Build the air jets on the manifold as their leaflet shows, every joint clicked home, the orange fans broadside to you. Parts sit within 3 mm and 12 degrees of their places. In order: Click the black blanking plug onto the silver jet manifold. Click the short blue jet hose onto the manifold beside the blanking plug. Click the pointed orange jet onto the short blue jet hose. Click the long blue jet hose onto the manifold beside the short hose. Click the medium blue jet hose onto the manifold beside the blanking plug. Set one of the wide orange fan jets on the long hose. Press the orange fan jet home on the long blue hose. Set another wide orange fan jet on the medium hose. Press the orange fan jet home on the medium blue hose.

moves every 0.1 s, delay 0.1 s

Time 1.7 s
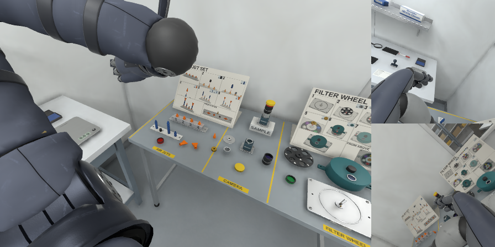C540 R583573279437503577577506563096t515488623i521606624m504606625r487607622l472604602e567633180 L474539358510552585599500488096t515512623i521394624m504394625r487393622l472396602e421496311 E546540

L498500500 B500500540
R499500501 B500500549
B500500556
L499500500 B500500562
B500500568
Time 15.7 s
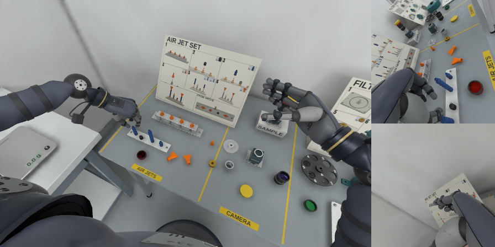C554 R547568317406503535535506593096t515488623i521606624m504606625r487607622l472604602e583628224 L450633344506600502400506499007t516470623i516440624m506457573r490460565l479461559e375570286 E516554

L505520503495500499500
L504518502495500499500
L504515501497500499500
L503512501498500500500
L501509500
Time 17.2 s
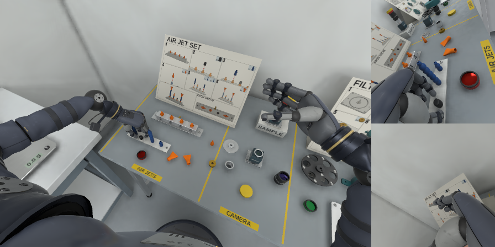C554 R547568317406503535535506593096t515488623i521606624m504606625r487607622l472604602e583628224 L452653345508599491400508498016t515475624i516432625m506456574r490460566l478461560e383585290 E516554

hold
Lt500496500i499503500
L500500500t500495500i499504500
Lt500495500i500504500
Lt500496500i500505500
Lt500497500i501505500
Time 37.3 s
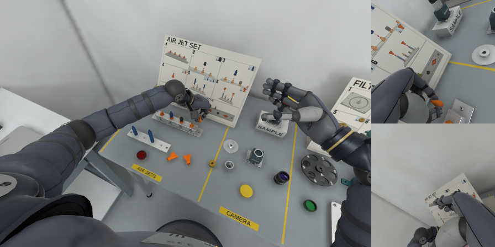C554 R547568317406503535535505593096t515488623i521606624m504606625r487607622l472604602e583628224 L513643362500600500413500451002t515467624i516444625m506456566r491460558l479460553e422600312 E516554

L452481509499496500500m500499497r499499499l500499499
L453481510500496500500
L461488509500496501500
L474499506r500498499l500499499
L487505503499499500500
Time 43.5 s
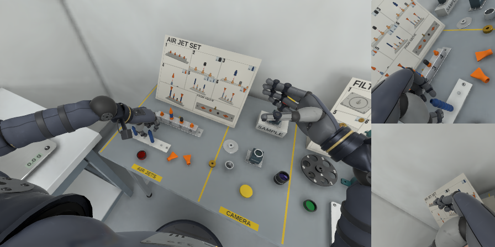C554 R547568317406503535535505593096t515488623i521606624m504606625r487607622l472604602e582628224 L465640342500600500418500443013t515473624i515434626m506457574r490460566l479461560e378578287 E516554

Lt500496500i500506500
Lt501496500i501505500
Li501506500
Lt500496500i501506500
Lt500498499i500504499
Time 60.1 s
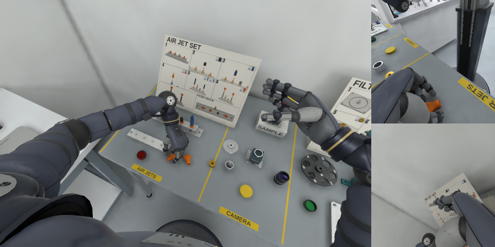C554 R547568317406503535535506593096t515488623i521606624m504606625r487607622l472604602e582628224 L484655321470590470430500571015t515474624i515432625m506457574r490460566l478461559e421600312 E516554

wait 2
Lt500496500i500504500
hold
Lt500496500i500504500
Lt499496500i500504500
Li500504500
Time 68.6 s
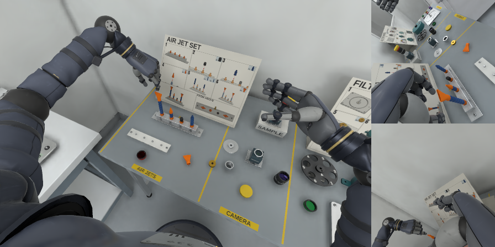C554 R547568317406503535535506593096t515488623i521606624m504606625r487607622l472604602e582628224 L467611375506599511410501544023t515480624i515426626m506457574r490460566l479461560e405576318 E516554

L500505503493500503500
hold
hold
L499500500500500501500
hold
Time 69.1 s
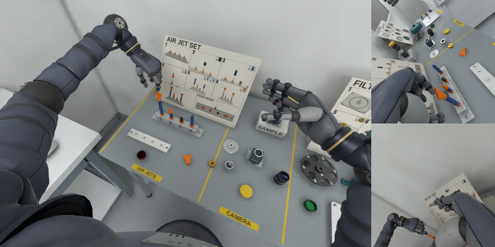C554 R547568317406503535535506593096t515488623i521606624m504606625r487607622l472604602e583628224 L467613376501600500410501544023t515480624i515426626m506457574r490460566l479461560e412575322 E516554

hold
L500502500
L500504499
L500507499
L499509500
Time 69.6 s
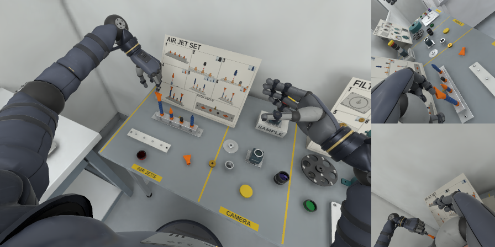C554 R547568317406503535535506593096t515488623i521606624m504606625r487607622l472604602e583628224 L467614376500600499410500544023t515480624i515426626m506457574r490460566l479461560e412575322 E516554

L499510501
L499514501
L499515501
L498512502
L498502502500500502500
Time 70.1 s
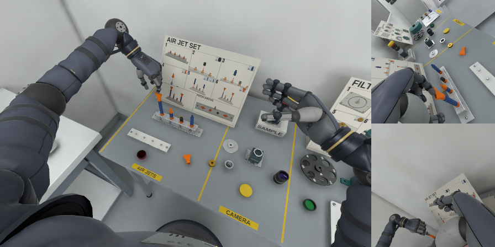C554 R547568317406503535535505593096t515488623i521606624m504606625r487607622l472604602e582628225 L467615377502600500410502544023t515480624i515428625m506457574r490460566l479461560e412577323 E516554

L499493501i499498501
L500491501
L501493499
L510497494
L517499491
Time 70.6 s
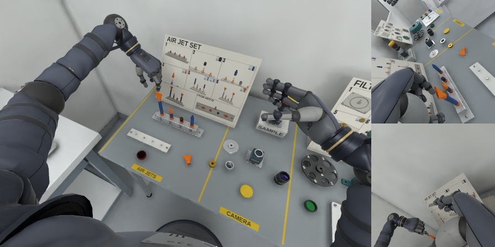C554 R547568317406503535535506593096t515488623i521606624m504606625r487607622l472604602e583627224 L467613376500600499410500544024t515480624i514426626m506457574r490460566l479461560e412575322 E516554

L516502493i500501499e501501500
L510505496
L504512498
L501519499
L500517499
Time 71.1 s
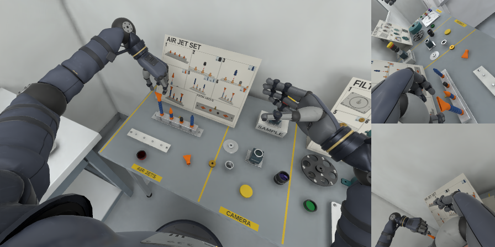C554 R547568317406503535535506593096t515488623i521606624m504606625r487607622l472604602e583628224 L473615373500600500410500544023t515480624i515427625m506457574r490460566l479461560e413577322 E516554

L500511500
hold
hold
L500500499
hold
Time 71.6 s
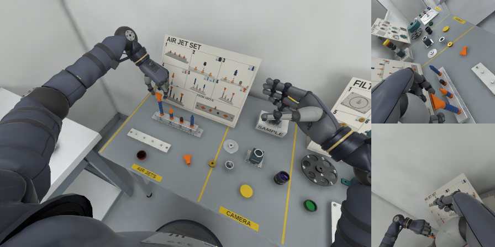C554 R547568317406503535535506593096t515488623i521606624m504606625r487607622l472604602e583627224 L473620373500600500410500544023t515480624i515427625m506457574r490460566l479461560e413579321 E516554

L500500500t500497500i500503500
Lt500496500i500504500
Lt500496500
Lt500496500i500504500
Lt500497500
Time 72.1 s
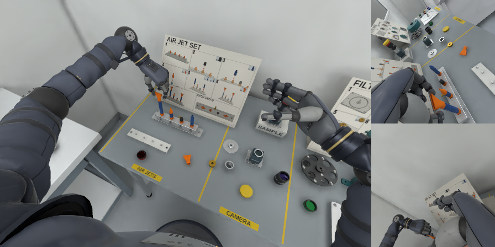C554 R547568317406503535535506593096t515488623i521606624m504606625r487607622l472604602e583628224 L473620373500600500410500544018t515476624i515430625m506457574r490460566l479461560e413579321 E516554

Lt500497500i500503500
Lt500497500i500503500
Lt500496500i500504500
Lt500499500
Lt500501500i500504500
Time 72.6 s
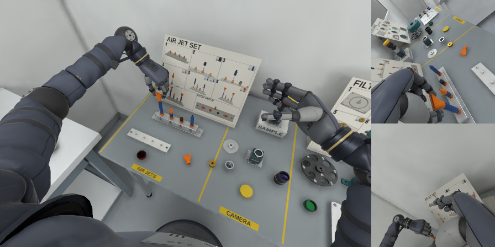C554 R547568317406503535535506593096t515488623i521606624m504606625r487607622l472604602e583628224 L473620373500600500410500544012t515473624i515434625m506457574r490460566l479461560e413579321 E516554

Lt500497499i500502499
Lt501491498i501506498m500500498r500499498l500499498
Lt501492499i501504499m500500497r500500497l500500497
L500498500m500500497
L500497499t500494499m500500497r499500497l500500498
Li501506499m500500497r499500497l500500498
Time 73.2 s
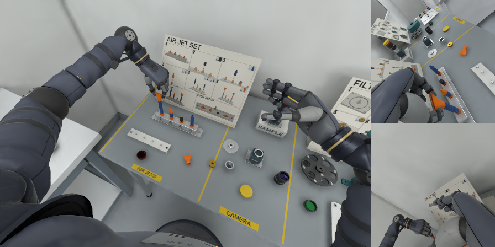C554 R547568317406503535535506593096t515488623i521606624m504606625r487607622l472604602e583628224 L473620373500600500410500544011t515471624i515435625m507456571r491460563l479461557e413579321 E516554

Lm500500497l501499498
Lt501492498i501508498m500500497r500500497l501499498
Lt501491497i501508497m500500497l501499498
Lt501493498i501507498
Lt500498500i500502500m500500501r500500501l500500501
Lt500501500i500499500m500500502
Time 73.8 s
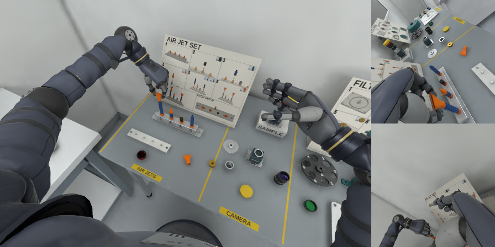C554 R547568317406503535535506593096t515488623i521606624m504606625r487607622l472604602e583627224 L473620373500600500410500544011t515471624i516435625m507456566r490460559l479460553e413579321 E516554

L500499499t500502500i500498500
Lt500503500i500496500
L500500500t500504500i500495500
Lt500506500i500494500m500500502r500500502l500500502
Lm500500504r500499503
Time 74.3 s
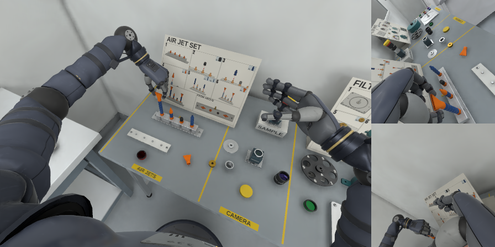C554 R547568317406503535535505593096t515488623i521606624m504606625r487607622l472604602e583628224 L473620373500600500410500544017t515475625i515431625m507456568r490460561l479460555e413579321 E516554

L500498500t500503500m500500505r500500504
L501489498499499500500r500500502l500500502
L503482494498498500500m499500502r500500502
L509490484494495501500r500500502
L515504474489492502500m500500501l500500501
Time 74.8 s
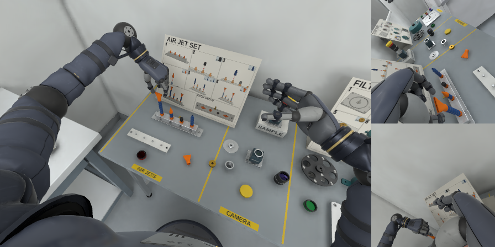C554 R547568317406503535535506593096t515488623i521606624m504606625r487607622l472604602e583628224 L474616372500600498409501542024t515480624i515427625m507456573r490460565l478460558e412578321 E516554

L518515469486490502500m500500501
L518520468485490502500
L518522468485490502500l501501501e497513492
L518522468486490502500
L518521468486489502500
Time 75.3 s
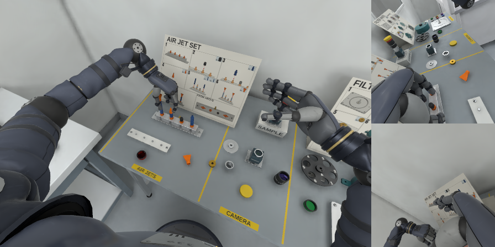C554 R547568317406503535535506593096t515488623i521606624m504606625r487607622l472604602e583628224 L483623355498596473403505525024t515480624i516427625m506457574r490460566l478460559e411584317 E516554

L518521468486489501500
L518522468486490501500
L518522468486490502500
L518522468486489502500
L518522467486489502500
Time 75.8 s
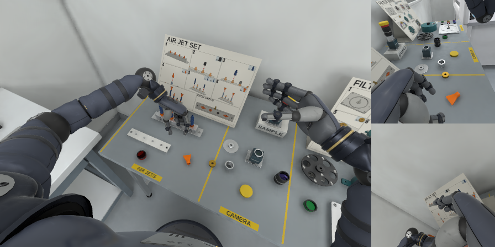C554 R547568317406503535535505593096t515488623i521606624m504606625r487607622l472604602e583627224 L493635336502586448400505503024t515480624i516427625m506457574r490460566l479461560e410593311 E516554

L517521468487490502500
L515520471488491501500
L510520480491494501500
L505518489495497500500
L502510496
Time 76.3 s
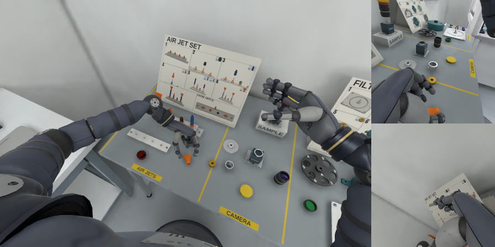C554 R547568317406503535535505593096t515488623i521606624m504606625r487607622l472604602e583627224 L502646320510572431401500485024t515480624i516427625m506457574r490460566l479461560e411602305 E516554

L501503499500499500500
hold
hold
L499508500t500495500i499504500
L498516501
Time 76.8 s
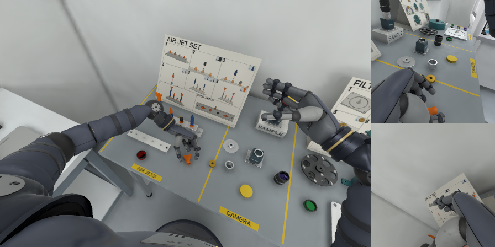C554 R547568317406503535535505593096t515488623i521606624m504606625r487607622l472604602e583628224 L503649318512570430401500484024t515480624i516427625m506457574r490460566l479461560e411603303 E516554

L499517500i500505500e504503500
L500514500t500496499i500504499m500500499r500500499
L500508500t500500499i500501500m501500500
Lt500496499i500504499m500500499
Lt500492499i501507499m500500497r500500497l500500498
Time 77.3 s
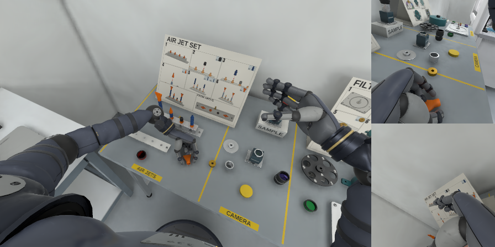C554 R547568317406503535535506593096t515488623i521606624m504606625r487607622l472604602e583627224 L502656318512570430401500484015t515474624i515432625m506457574r490460566l479461559e413605303 E516554

Lt500491499i501509498
Lt500497500i500503500m500500497r500500497l501500497
Lt500496499i500504499m500500497r500500497l501499497
L500500500t500499500i500501500m500500497r500500497
Lt500500501i500500501m500500497l500500498
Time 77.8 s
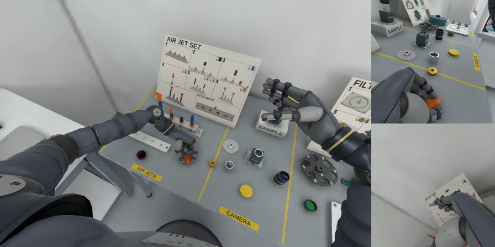C554 R547568317406503535535506593096t515488623i521606624m504606625r487607622l472604602e583627224 L502656318512571430401500484005t516467623i516439624m506457570r490460562l479461556e413605303 E516554

L500498500i500500501m500499498r500499498l500499498
L501490501502501500500i500501500l500500499
L501482503504501500500t500497499i500503499r500499500
L501482506509502499500i500503499m500500501
L501486509514504498500t499498500i499499501m500501508r500501507l500501506
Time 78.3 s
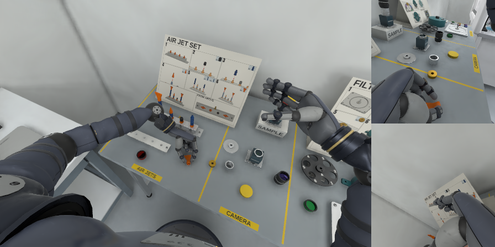C554 R547568317406503535535506593096t515488623i521606624m504606625r487607622l472604602e583627224 L503652319511573432401501485004t516467624i516440624m507456567r490459559l479460554e412603303 E516554

L501488511516505497500i500500501
L501489512517505497500t500499501i500501501
L501490512518505497500t500498501i500504501
L502490511518505498500t500497500i500504500
L502492508514504498500t500496500i501506500
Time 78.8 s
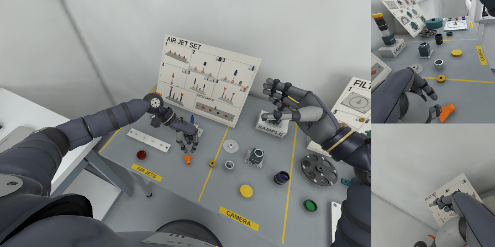C554 R547568317406503535535506593096t515488623i521606624m504606625r487607622l472604602e583627224 L503646326510589457401509495000t515464624i516441626m507457574r491460566l479461560e409599305 E516554

L501496504t500495500i501507500
hold
Lt500499500i500502500
L500501495499498501500t500511500i498488500
L499501489497496503500t500514500i498484500
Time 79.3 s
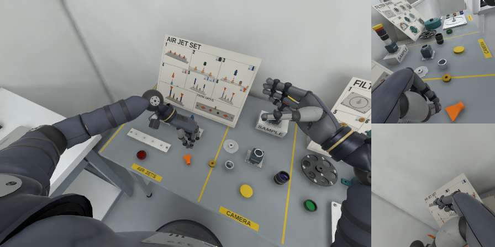C554 R547568317406503535535506593096t515488623i521606624m504606625r487607622l472604602e583627224 L504644329510594468401511500000t515461625i517448626m507457574r491460566l479461560e408598306 E516554

L498502482494494505500t500513500
L499502477493492506500
L499506480494493505500
L499511487496496503500
L499510494498498502500
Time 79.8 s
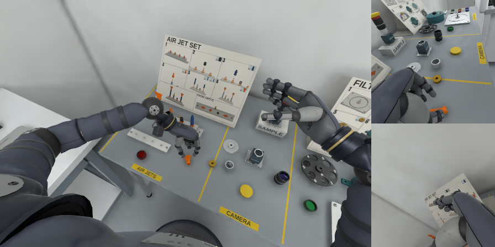C554 R547568317406503535535505593096t515488623i521606624m504606625r487607622l472604602e583628224 L503646319507591460401502488015t515474625i515433626m507457574r491460566l479461560e405598303 E516554

hold
hold
hold
L501508500
L501516500
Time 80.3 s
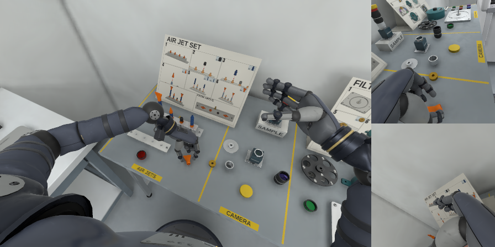C554 R547568317406503535535505593096t515488623i521606624m504606625r487607622l472604602e583628224 L503649318506591458401500486015t515475625i515432626m507457574r491460566l479461560e405599303 E516554

L500517500
L500513500
L500508500
hold
hold
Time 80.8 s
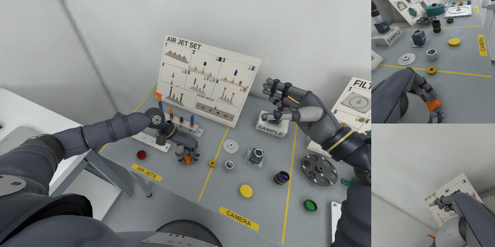C554 R547568317406503535535506593096t515488623i521606624m504606625r487607622l472604602e583627224 L503655318506591458401500486015t515475625i515432626m507457574r491460566l479461560e406602301 E516554

hold
Lt500493500i501507500
hold
Li501507500
Lt500494500i501507500
Lt500495500i501506500
Lt500499499i500503499
